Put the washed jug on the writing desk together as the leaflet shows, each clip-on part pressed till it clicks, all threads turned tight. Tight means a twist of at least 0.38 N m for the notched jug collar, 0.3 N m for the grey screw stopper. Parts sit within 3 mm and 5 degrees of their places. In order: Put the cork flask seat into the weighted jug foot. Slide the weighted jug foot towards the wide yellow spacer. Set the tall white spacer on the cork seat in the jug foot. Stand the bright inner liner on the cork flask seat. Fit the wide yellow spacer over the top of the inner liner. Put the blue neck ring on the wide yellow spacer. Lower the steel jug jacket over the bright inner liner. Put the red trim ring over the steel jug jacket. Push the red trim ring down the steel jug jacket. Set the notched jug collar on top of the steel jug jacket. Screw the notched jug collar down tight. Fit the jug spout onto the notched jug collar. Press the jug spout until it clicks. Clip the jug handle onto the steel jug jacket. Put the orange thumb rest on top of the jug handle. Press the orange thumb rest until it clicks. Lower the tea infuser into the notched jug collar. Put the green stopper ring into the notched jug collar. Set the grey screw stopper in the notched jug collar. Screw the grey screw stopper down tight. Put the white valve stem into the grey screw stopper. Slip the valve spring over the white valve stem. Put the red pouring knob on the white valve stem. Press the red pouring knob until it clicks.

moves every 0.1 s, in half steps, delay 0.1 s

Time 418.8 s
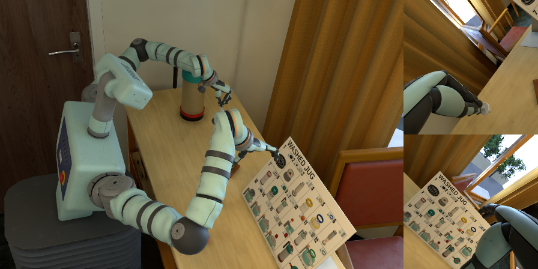C542 R557722469500600500595500532081t512468589i518610590m503610591e513719402 L542760593502600502401502484000t511464605i519460605m506453606e456731630

L466432574502498500500
L464436576502496500500
L461442579502494500500
L459446580502492500500
L455452582502492500500
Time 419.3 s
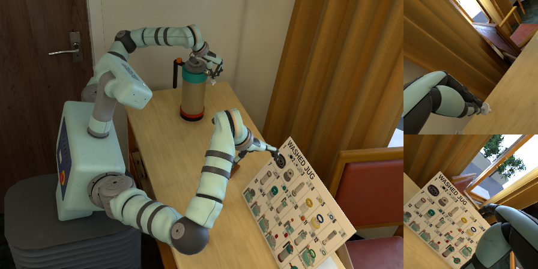C542 R557722469500600500595500532081t512468589i518610590m503610591e513719402 L533744613503600503402503481000t511464605i519460605m506453606e444727633

L452458585502490500500
L451470583502490500500
L453482579502490500500
L462496565502490500500
L470508545502492500500
